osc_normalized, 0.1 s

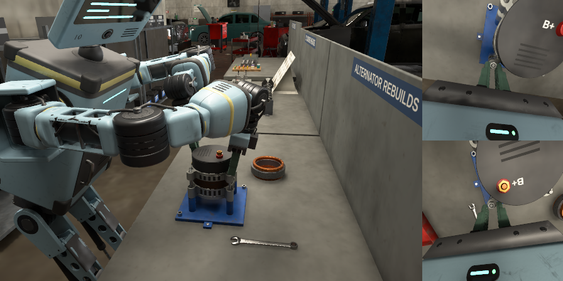R 527 -129 1001, -20 1 -98, 6 100 0, 19. L 403 -12 999, 21 -1 -98, -6 -100 0, 12. Base. Camera 568 -885 1397, -12 92 -38, 99 12 -2

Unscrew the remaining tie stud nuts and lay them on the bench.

[-0.003, -0.005, -0.003, 0.011, -0.010, -0.300, 0.51, 0.002, 0.008, 0.000, 0.010, 0.009, -0.315, 0.51, 0.000, 0.000, 0.000]
